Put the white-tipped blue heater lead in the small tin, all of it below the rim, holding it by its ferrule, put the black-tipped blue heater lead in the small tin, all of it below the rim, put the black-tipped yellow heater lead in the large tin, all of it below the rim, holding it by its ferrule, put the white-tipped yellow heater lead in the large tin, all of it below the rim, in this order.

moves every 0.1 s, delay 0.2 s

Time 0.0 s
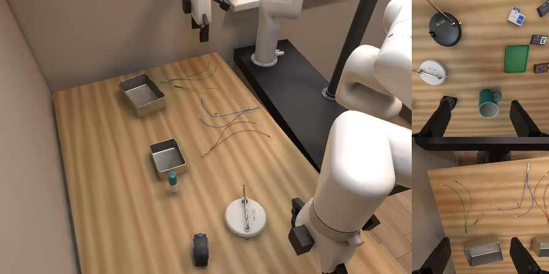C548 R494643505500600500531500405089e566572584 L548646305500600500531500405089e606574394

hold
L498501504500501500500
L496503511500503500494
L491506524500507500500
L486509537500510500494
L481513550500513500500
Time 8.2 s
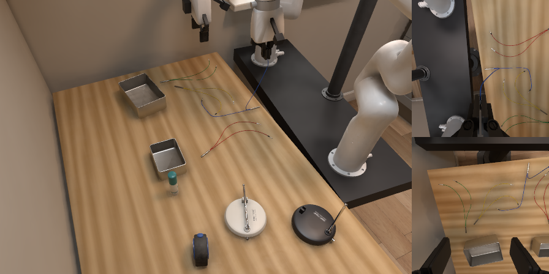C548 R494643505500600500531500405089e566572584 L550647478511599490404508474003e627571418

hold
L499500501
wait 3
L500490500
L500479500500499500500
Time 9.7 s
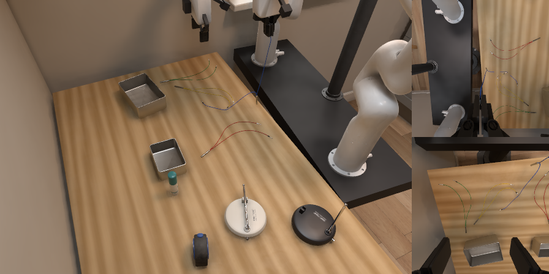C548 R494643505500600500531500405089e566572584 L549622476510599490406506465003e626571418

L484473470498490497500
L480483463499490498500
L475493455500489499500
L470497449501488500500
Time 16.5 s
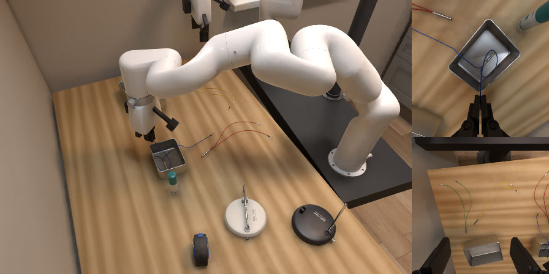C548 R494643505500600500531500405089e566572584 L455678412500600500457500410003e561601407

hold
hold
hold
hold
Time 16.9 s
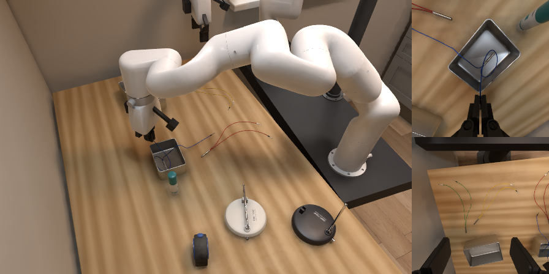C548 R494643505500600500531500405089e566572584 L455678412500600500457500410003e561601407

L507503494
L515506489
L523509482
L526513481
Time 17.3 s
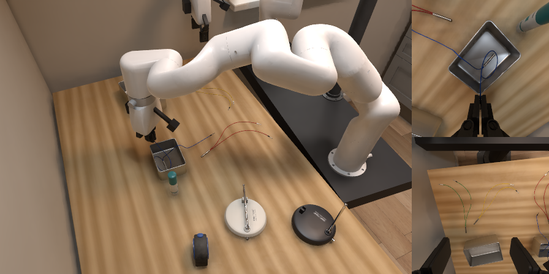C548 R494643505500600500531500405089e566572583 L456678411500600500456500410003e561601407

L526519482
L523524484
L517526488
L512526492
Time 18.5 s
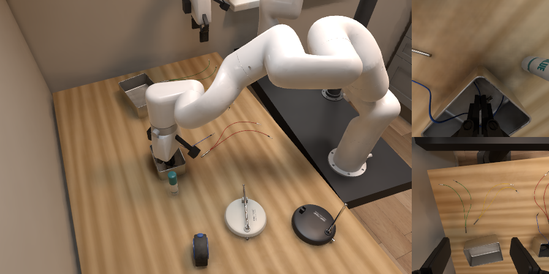C548 R494643505500600500531500405089e566572584 L470695401500600500457500410003e568593403

hold
hold
hold
hold
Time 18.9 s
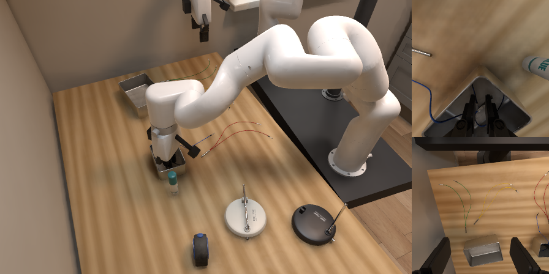C548 R494643505500600500531500405089e566572584 L470695401500600500457500410016e568593403

hold
L500494500
L500486500
L499471500e509492498
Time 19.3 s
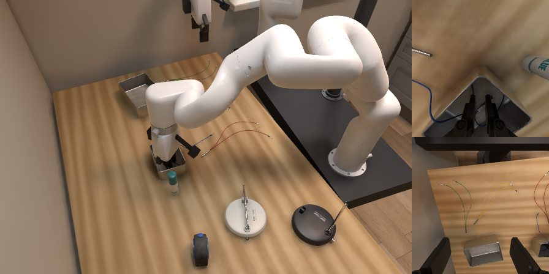C548 R494643505500600500531500405089e566572584 L470695401500600500457500410016e568593403

L499460500500504500500
L501456501500518500500
L505461504500533500500
L514476513500542499500
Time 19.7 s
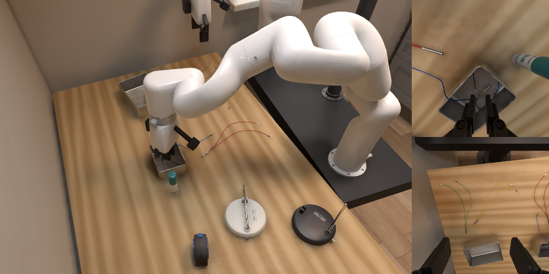C548 R494643505500600500531500405089e566572584 L470683401500600500453500411016e571590402

L522490520500544499500
L529500529500545499500
L531502530500545500500
L532502531500544500500
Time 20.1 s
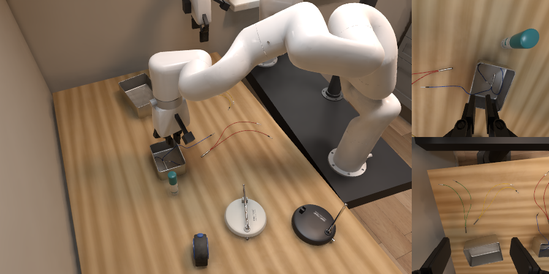C548 R494643505500600500531500405089e566572584 L476675407500600500414500449016e577585403

L532504531500544500500
L532506531500545500500
L531506531500545500503
L530510528500544500500
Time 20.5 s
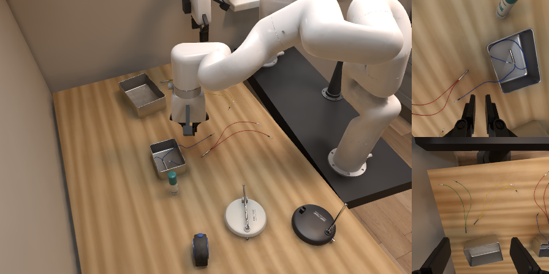C548 R494643505500600500531500405089e566572583 L488676418500600500400500508016e587579405

L528513527500544500504
L524517524500540500500
L520518520500534499500
L514514513500524500500
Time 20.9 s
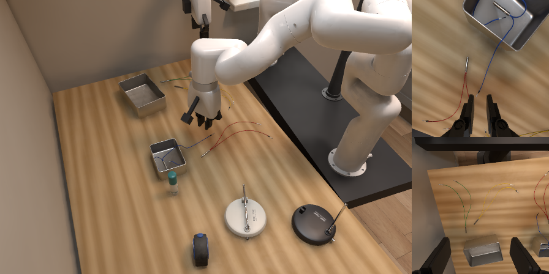C548 R494643505500600500531500405089e566572583 L499680429499600500422500562020e594576409

L509509509500516500500
L504505504500508500500
hold
hold
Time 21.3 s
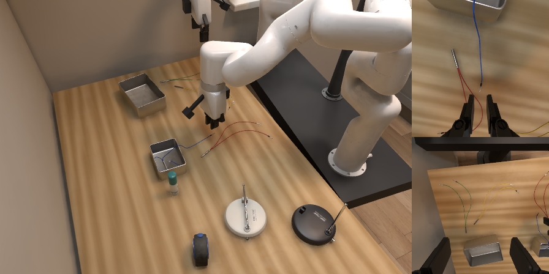C548 R494643505500600500531500405089e566572584 L505685434500600500444500583020e596575410

hold
L500505500500503500500
L500512500500506500500
L500523500500511500500e486506491
L498528500500513500500
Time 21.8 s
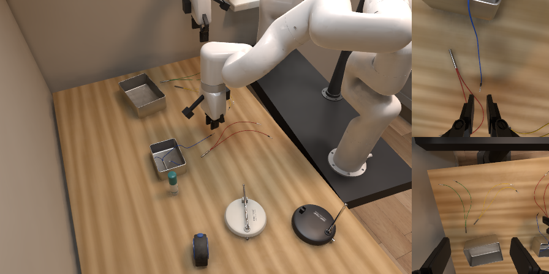C548 R494643505500600500531500405089e566572584 L505686435500600500448500585020e595575410

L499528500500511500500
L499521500500507500500
L500513500
L500508500
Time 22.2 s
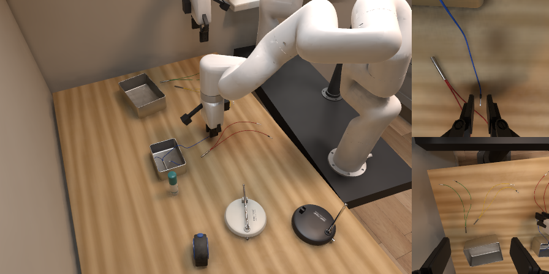C548 R494643505500600500531500405089e566572584 L504696435500600500460500592020e589578406

L500503500
hold
hold
L501501499500500500480
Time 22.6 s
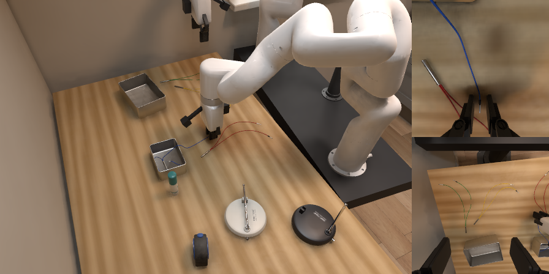C548 R494643505500600500531500405089e566572584 L504699435500600500462500593020e586579406

hold
hold
hold
L499501500
hold
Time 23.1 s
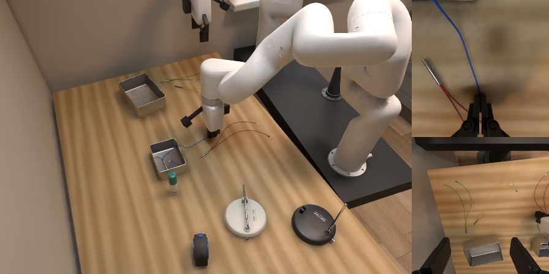C548 R494643505500600500531500405089e566572584 L504699434500600500462500593003e587579406

hold
L500493501
L499484501500502500500
L499471499500507501500
L499465495500514500500
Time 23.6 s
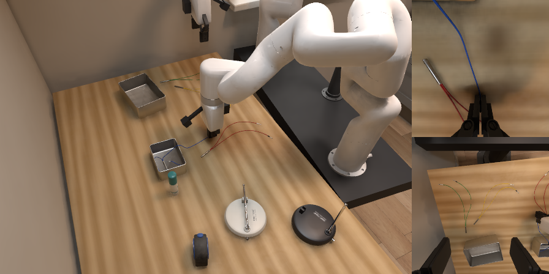C548 R494643505500600500531500405089e566572584 L504698435500600500462500593002e587579406

L498463488500524500500
L497464481500533499500
L494465471500540499500
L491467464500546499500
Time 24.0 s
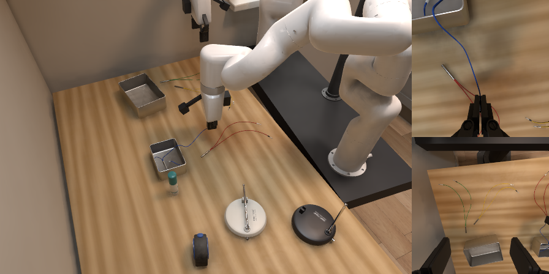C548 R494643505500600500531500405089e566572583 L504685432499600500485500599002e595576408

L486467455500551500500
L481469449500555499500
L472473446500557499500
L463479444500560499500
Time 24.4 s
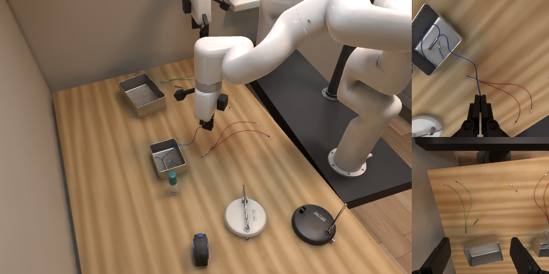C548 R494643505500600500531500405089e566572584 L500672417499600500546501589002e600574408

L454488444500560500500
L446495446500558500500e455532456
L438503451499555501500
L433506454498550502500
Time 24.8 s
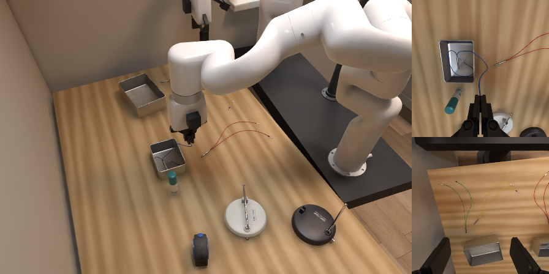C548 R494643505500600500531500405089e566572584 L485664396500600501596500529002e591578398

L437510462498541504500
L442510472497534506500
L455509483496526507500
L468507494496521507500
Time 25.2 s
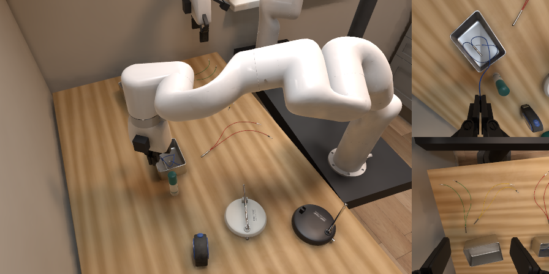C548 R494643505500600500531500405089e566572584 L460667379497600500594503467002e571597385

L487502509497518503500
L504500522499517498500
L522500535500517495500
L533500539501516494500
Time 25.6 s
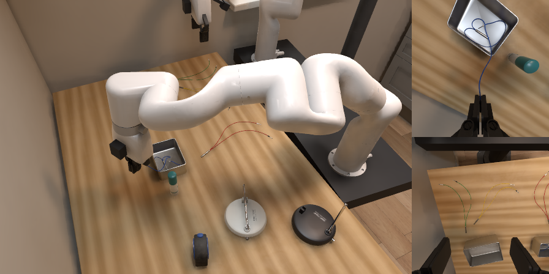C548 R494643505500600500531500405089e566572584 L450669377492600498581506441002e562607385

L537499538501514495500
L535502537501513496500
L525510528500511497500
L514516518500509499500
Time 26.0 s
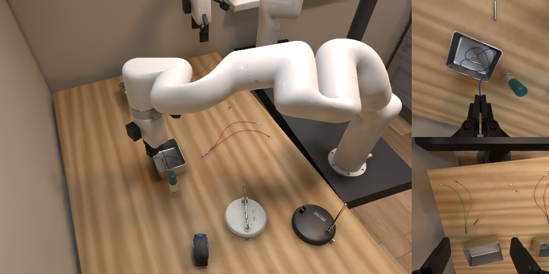C548 R494643505500600500531500405089e566572583 L462669392498600500567501426002e569599386

L505522509501507499500
L500520503
L497511501500502500500
L499505501500501500500
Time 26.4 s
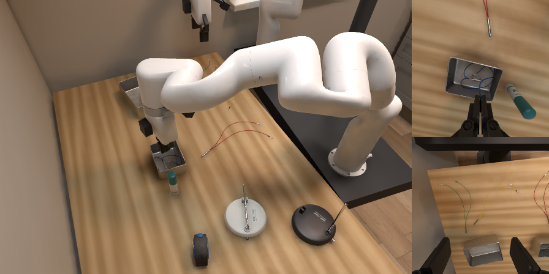C548 R494643505500600500531500405089e566572583 L468676398500600500558500418002e572595386

hold
hold
hold
L499503503
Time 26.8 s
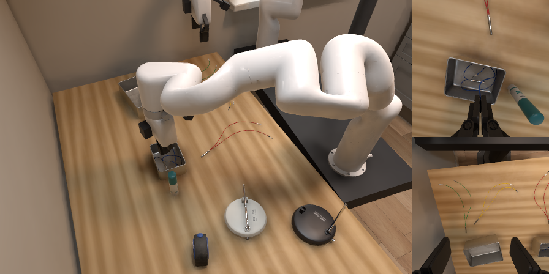C548 R494643505500600500531500405089e566572584 L467677399500600500557500418002e571596385

L499506507
L498511512
L497513513
L497519513
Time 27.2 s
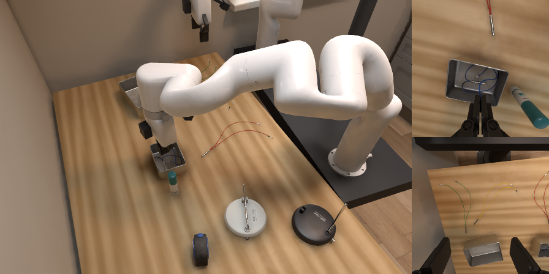C548 R494643505500600500531500405089e566572584 L467679400500600500557500418002e571596385

L498524511
L499527508
L499526505e493510496
L499521503
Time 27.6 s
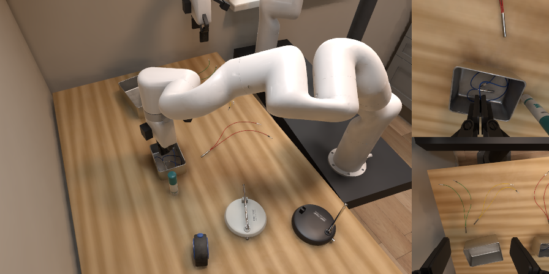C548 R494643505500600500531500405089e566572584 L466687405500600500557500418002e568599386

L500515501
L500507499
hold
L500501500
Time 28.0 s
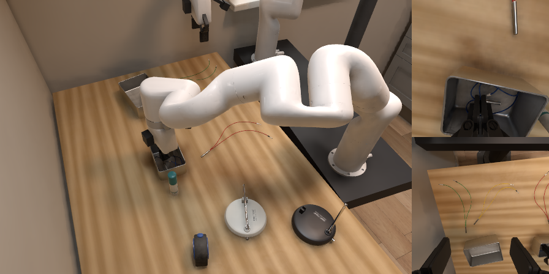C548 R494643505500600500531500405089e566572584 L466694406500600500557500418002e566602385

hold
hold
hold
L500499500500500500510
